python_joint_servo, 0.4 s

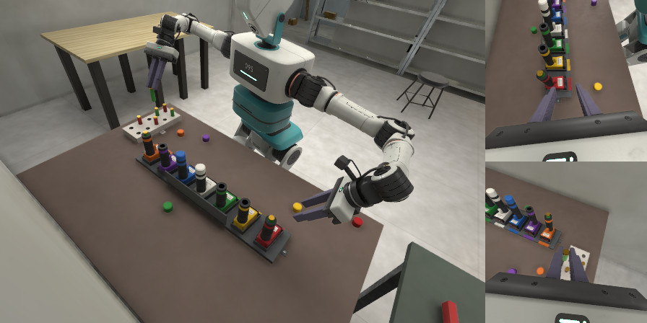R joints 112 83 -92 132 -90 64 22, 452 -251 242, 58 33 -75, 50 -87 0, 16. L joints 106 97 -94 83 -62 98 -81, 353 516 177, 16 -50 -85, -95 -30 0, 50. Torso joints 299. Base. Camera 779 674 747, -50 -51 -70, -77 63 9
right.servo_j([1.950, 1.456, -1.601, 2.303, -1.569, 1.117, 0.389])
right.gripper.move(0.016)
left.servo_j([1.849, 1.699, -1.634, 1.449, -1.074, 1.715, -1.418])
left.gripper.move(0.050)
torso.move(0.299)
base.move(0.000, 0.000, 0.000)

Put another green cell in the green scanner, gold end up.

right.servo_j([2.028, 1.207, -1.590, 2.283, -1.472, 1.100, 0.442])
right.gripper.move(0.000)
left.servo_j([1.883, 1.889, -1.651, 1.618, -1.241, 1.744, -1.412])
